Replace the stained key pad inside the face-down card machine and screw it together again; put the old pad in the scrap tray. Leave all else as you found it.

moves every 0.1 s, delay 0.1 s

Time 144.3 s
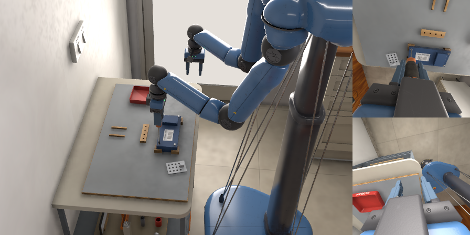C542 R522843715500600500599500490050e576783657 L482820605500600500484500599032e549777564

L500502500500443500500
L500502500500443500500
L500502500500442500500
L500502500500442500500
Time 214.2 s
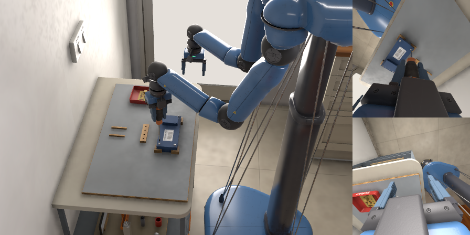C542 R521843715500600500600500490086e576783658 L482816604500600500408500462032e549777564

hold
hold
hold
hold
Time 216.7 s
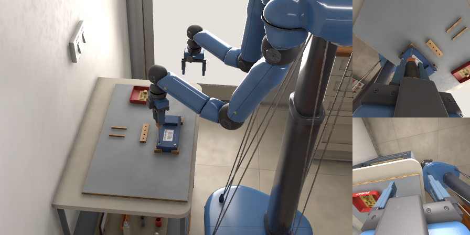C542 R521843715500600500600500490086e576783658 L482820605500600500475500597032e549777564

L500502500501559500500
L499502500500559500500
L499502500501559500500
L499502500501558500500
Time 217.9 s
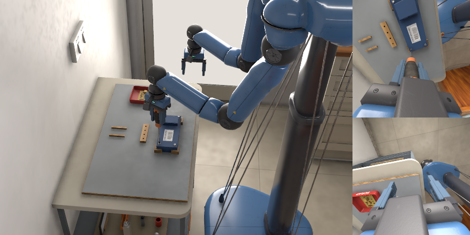C542 R521843715500600500600500490086e576783658 L482820605500600499557499418032e549777565

L500502501501559500500
L500502501501558500500
L500502501501554500500
L500498501501534500500
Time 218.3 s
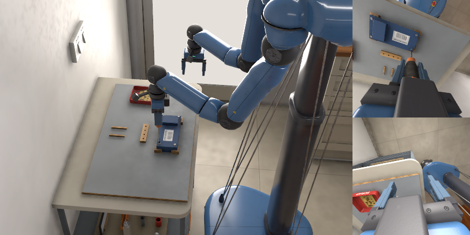C542 R521843715500600500600500490086e576783658 L482820605500600500484500401032e548777565

L500495501500509500500
L500495500500478500500
L500497499500455500500
L501499499500446500500
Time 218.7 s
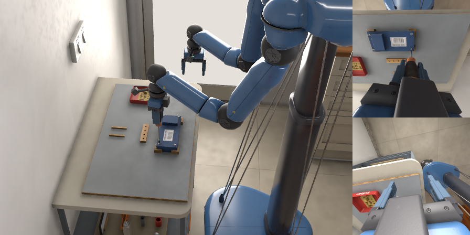C542 R521843716500600500600500490086e576783658 L481819605500600500499500400032e548777565

L501500499500444500500
L500500499500443500500
L500499499500443500500
L501499500500443500500
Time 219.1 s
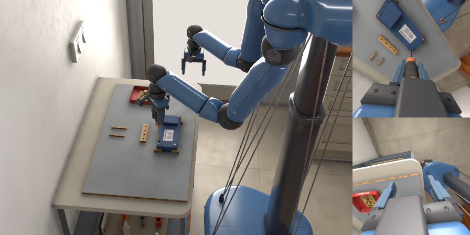C542 R521843715500600500600500490086e576783658 L482819605500600500576500435032e549777564

L501500500500444500500
L501500500500444500500
L501499500500443500500
L501499500500443500500
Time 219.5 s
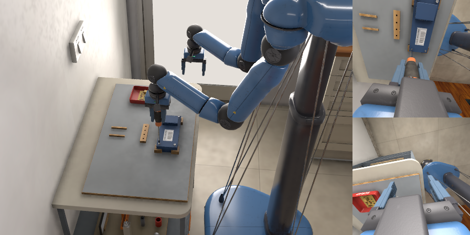C542 R521843715500600500600500490086e576783658 L482819605500600500599500516032e549777564

L501500500500444499500
L501500500500444499500
L501499500500443500500
L501499501500444500500
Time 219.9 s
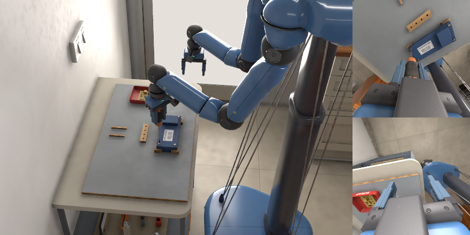C542 R521843715500600500600500490086e576783658 L482819605501600500560500580032e549777564

L500500501500444500500
L500500501500444500500
L500499500500443500500
L500499500500443500500
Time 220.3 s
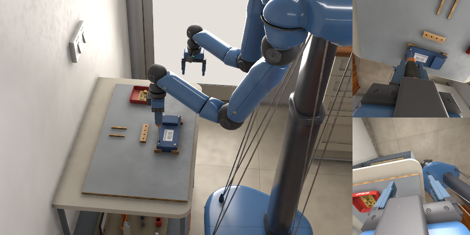C542 R521843715500600500600500490086e576783658 L482819605500600500478500598032e549777564

L500500501500444500500
L500500501500444500500
L500500500500447500500
L500503500500467500500
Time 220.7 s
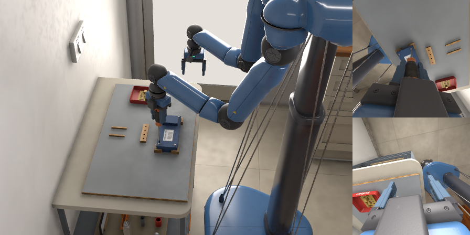C542 R521843715500600500600500490086e576783658 L482819606500600500408500539032e549777565

L500506500
L500504500
L500502500500500500500
hold
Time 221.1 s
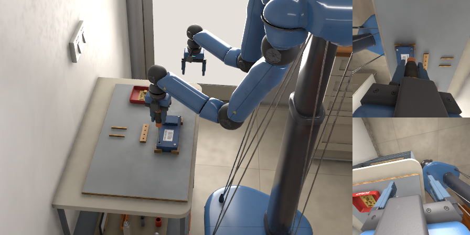C542 R521843715500600500600500490086e576783658 L482820605500600500404500529032e549777565

hold
L500502500500525500500
L501502499501549500500
L501502499501556500500
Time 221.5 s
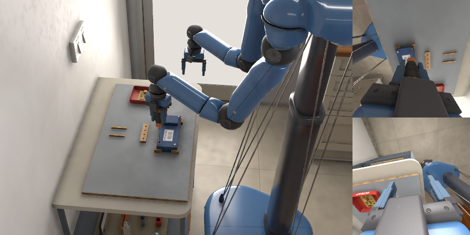C542 R521843715500600500600500490086e576783658 L482820605500600500428500569032e549777564

L500502499500557500500
L500502499500558500500
L500502499500558500500
L500502499500558500500
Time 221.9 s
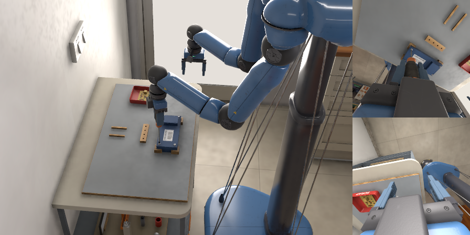C542 R521843715500600500600500490086e576783658 L482820605500600500495500600032e549777564

L500502499500558500500
L499502499501557500500
L499502499501557500500
L499502500500558500500
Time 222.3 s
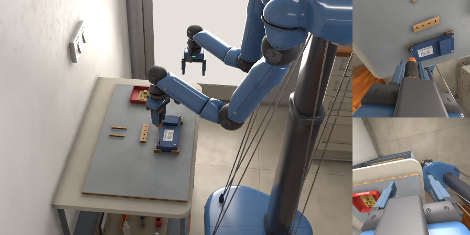C542 R521843715500600500600500490086e576783658 L482820605500600500573500569032e549777564

L499502501500558500500
L499502500500558500500
L500502500501558500500
L500502500501558500500
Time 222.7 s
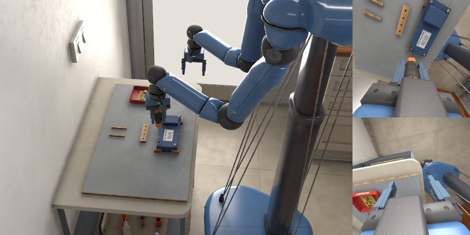C542 R521843715500600500600500490086e576783658 L482820605500600500599500488032e549777564

L500502501501557500500
L500502501501557500500
L500502501500558500500
L500502501500558500500
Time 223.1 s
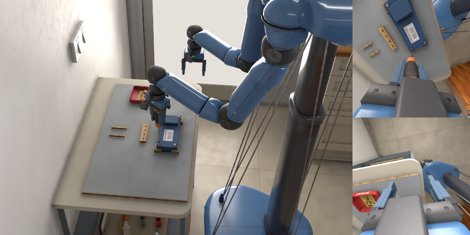C542 R521843715500600500600500490086e576783658 L482820605500600500546500411032e549777565

L500502501501558500500
L500502501501558500500
L500502501501554500500
L500498501500533500500
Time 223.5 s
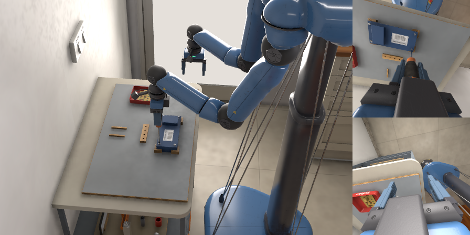C542 R521843715500600500600500490086e576783658 L482820605500600500474500403032e548777565

L500495500500508500500
L500495500500479500500
L500498499500455500500
L500499499500445500500
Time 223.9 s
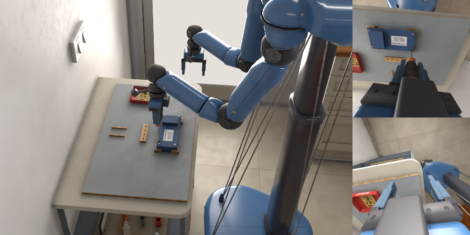C542 R521843716500600500600500490086e576783658 L481819605500600500510500401032e548777565

L501499499500444500500
L501499499500444500500
L500500499500444500500
L500500500500443500500
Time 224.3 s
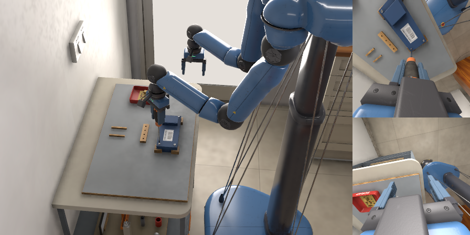C542 R521843715500600500600500490086e576783658 L482819605500600500576500435032e549777564

L501500500500443500500
L501499500500444500500
L501499500500444500500
L501499500500443500500
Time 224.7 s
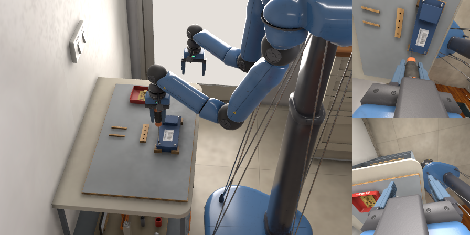C542 R521843715500600500600500490086e576783658 L482819605500600500599500516032e549777564

L502500500500443500500
L501500500500444499500
L501500500500444499500
L501499500500443500500
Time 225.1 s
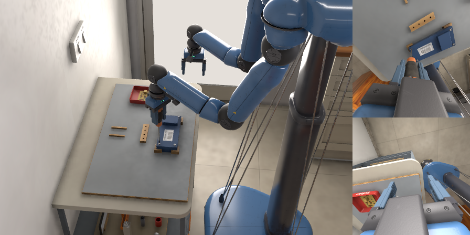C542 R521843715500600500600500490086e576783658 L482819605501600500552500585032e549777564

L501499501500443500500
L500499501500443500500
L500500501500443500500
L500500501500444500500
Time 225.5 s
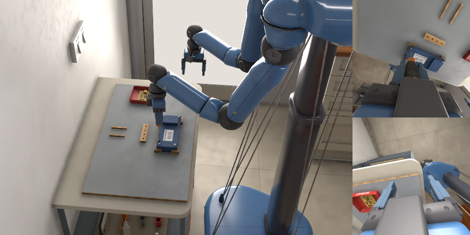C542 R521843715500600500600500490086e576783658 L482819605500600500467500595032e549777564

L500499501500444500500
L500499500500443500500
L499500500500447500500
L500504500500468500500
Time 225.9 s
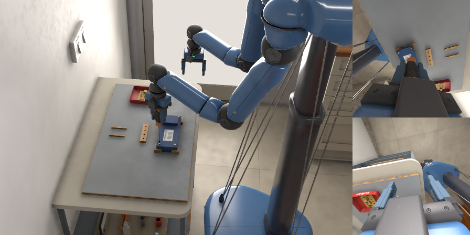C542 R521843715500600500600500490086e576783658 L482819605500600500408500539032e549777565

L500506500500489500500
L500505500
hold
hold
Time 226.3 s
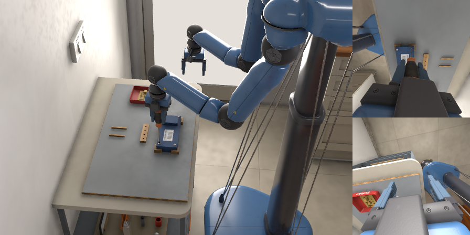C542 R521843715500600500600500490086e576783658 L482820605500600500404500529032e549777565

hold
L500502500500525500500
L501502500500549500500
L501502499500556500500
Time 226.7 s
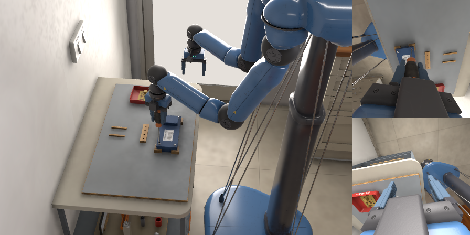C542 R521843715500600500600500490086e576783658 L482821606500600500421500561032e549777565

L501502499501557500500
L500502499501558500500
L500502499500558500500
L500502499500558500500
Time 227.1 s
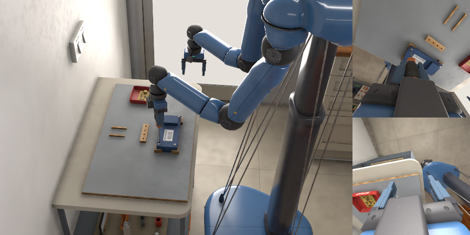C542 R521843715500600500600500490086e576783658 L482821605500600500495500600032e549777564

L499502499500558500500
L499502499500557500500
L499502499500557500500
L499502500501558500500
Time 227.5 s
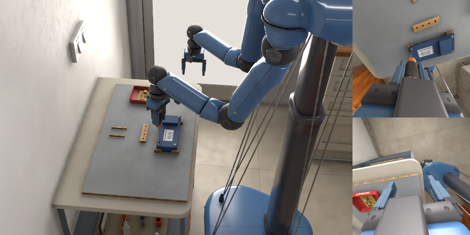C542 R521843715500600500600500490086e576783658 L482821605500600500580500560032e549777564

L499502500501558500500
L499502500501558500500
L499502500500558500500
L499502501500558501500
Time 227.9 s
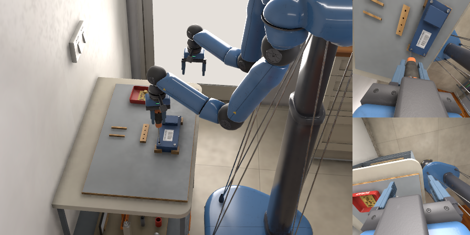C542 R521843715500600500600500490086e576783658 L482821605501600500597499478032e549777564

L500502501501558501500
L500502501501558500500
L499502501501557500500
L500502501501558500500
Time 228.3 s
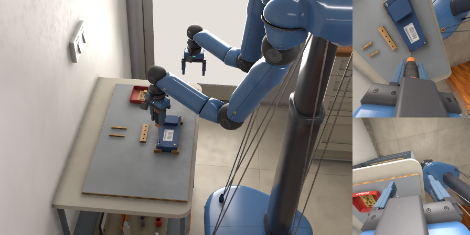C542 R521843715500600500600500490086e576783658 L481821605500600500546500411032e549777564

L500502501501558500500
L500502501500558500500
L500502501500553500500
L500498501501533500500
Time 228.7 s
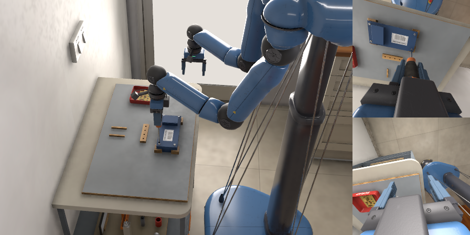C542 R521843716500600500600500490086e576783658 L482821605500600500469500405032e548777565

L500495500501509500500
L500495500500479500500
L500498499500455500500
L500499499500446500500
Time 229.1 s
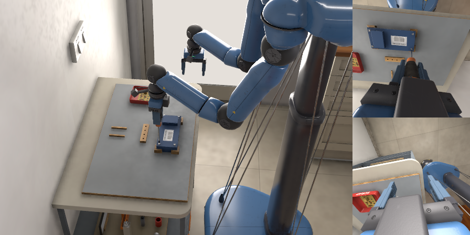C542 R521843715500600500600500490086e576783658 L481819605500600500499500400032e548777565

L501499499500444500500
L501499500500443500500
L501500499500443500500
L500500499500444500500
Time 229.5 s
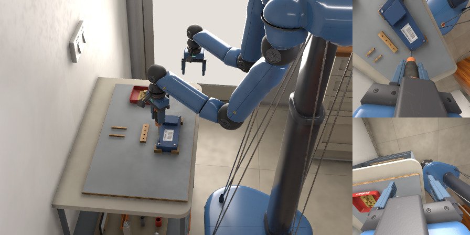C542 R521843715500600500600500490086e576783658 L482819605500600500576500435032e549777564

L500500499500444499500
L501499500500443499500
L501499500499443500500
L501500500499443500500
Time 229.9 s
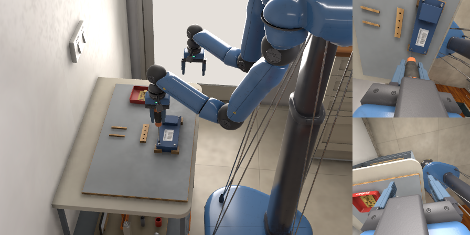C542 R521843715500600500600500490086e576783658 L482819605500600500596500527032e549777564

L501500500500444500500
L501499500500444500500
L501499500500443500500
L501499501500443500500
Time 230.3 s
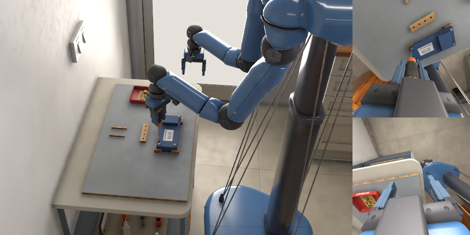C542 R521843715500600500600500490086e576783658 L482819605500600500552500586032e549777564

L501500501500443500500
L501500501500444500500
L501500501500444500500
L500499501500444500500
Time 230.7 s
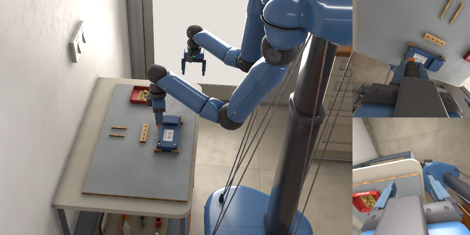C542 R521843715500600500600500490086e576783658 L482819605500600500468500595032e549777564

L499499500500443500500
L499499500500443500500
L500500501500447500500
L500504501500468500500
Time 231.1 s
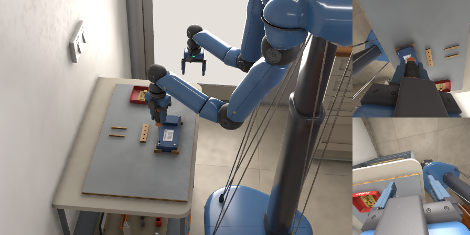C542 R521843715500600500600500490086e576783658 L482819606501600500408500538032e549777565

L500506500500489500500
L500504499
hold
L500502500
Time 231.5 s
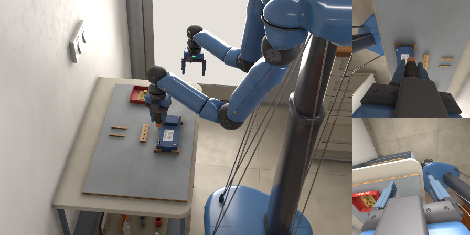C542 R521843715500600500600500490086e576783658 L482821605500600500404500529032e549777565

hold
L500502500500505500500
L501502500500525500500
L501502499500546500500
L501502499500555500500
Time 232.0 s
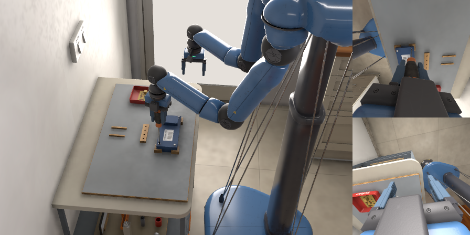C542 R521843715500600500600500490086e576783658 L482821606500600500415500553032e549777565

L501502499500557500500
L500502499500558500500
L500502499501558500500
L500502499501558500500
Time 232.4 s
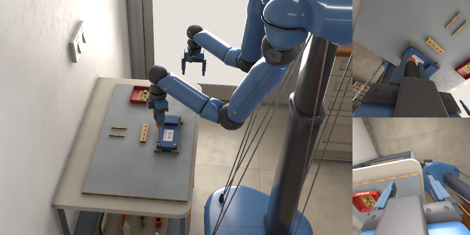C542 R521843715500600500600500490086e576783658 L482821605500600500495500600032e549777564

L500502499500557500500
L499502499500558500500
L499502499500558500500
L499502499500558500500
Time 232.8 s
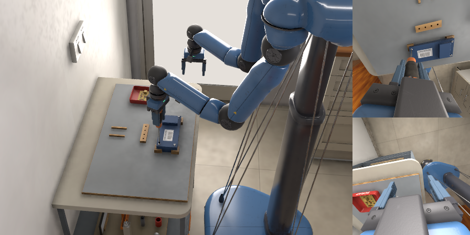C542 R521843715500600500600500490086e576783658 L482821605500600500573500568032e549777564

L499502500500558500500
L499502500500558500500
L499502500501557500500
L499502500501557500500
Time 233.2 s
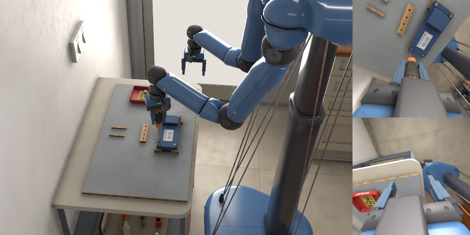C542 R521843715500600500600500490086e576783658 L482821605500600500599500488032e549777564

L500502501500558500500
L500502501500558500500
L500502501501557500500
L500502500501558500500
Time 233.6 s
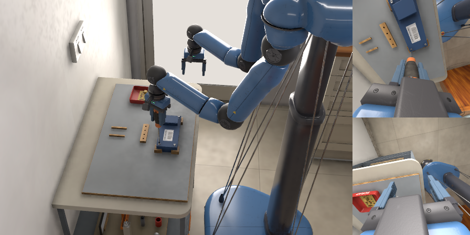C542 R521843715500600500600500490086e576783658 L481821605500600500555500417032e548777565

L500502501501558500500
L500502501500558500500
L500502501500554500500
L500498500501533500500
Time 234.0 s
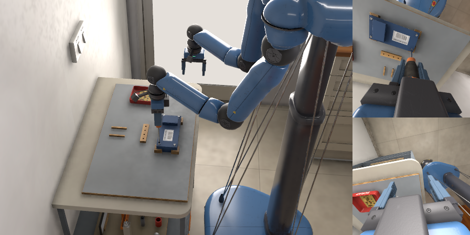C542 R521843715500600500600500490086e576783658 L481821605500600500474500404032e548777565

L500495500501508500500
L500495500500479500500
L500497499500455500500
L500499499500445500500
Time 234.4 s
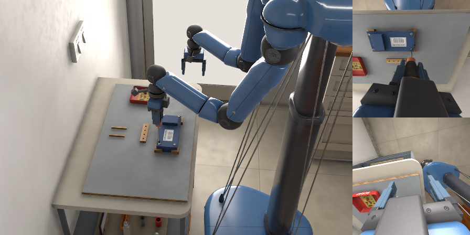C542 R521843715500600500600500490086e576783658 L481819605500600500489500401032e548777565

L501500499499444500500
L501500499499444500500
L500499499500444500500
L500499499500443500500
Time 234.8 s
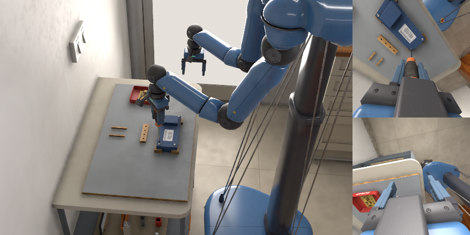C542 R521843715500600500600500490086e576783658 L481819605500600500576500435032e549777564

L501500499500443500500
L502500500500444500500
L501499500500443500500
L501499500500443500500
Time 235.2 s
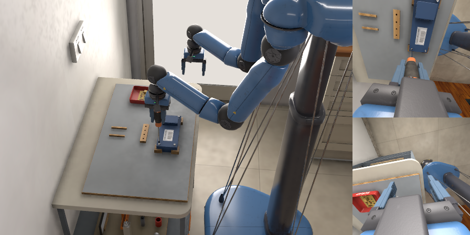C542 R521843715500600500600500490086e576783658 L482819605500600500600500505032e549777564

L501500500500443500500
L501500500500444500500
L501500501500444500500
L501499501500443500500
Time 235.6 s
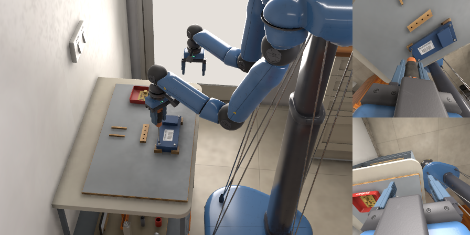C542 R521843715500600500600500490086e576783658 L482819605500600500561500580032e549777564

L501499501500443500500
L501499501500444500500
L500500500500444500500
L500500500500443500500
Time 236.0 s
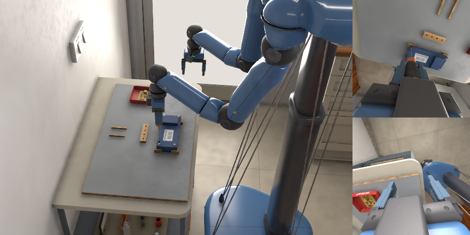C542 R521843715500600500600500490086e576783658 L482819605500600500468500595032e549777564

L500499501500443500500
L500499501500443500500
L499500501500448500500
L499504500500468500500
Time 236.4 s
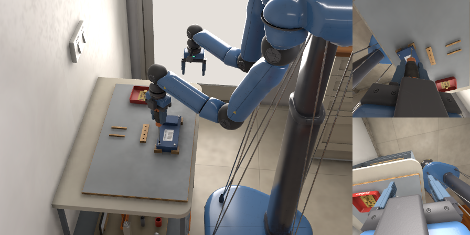C542 R521843715500600500600500490086e576783658 L482820606501600500408501539032e549777565

L500506500500489500500
L501504500
hold
hold
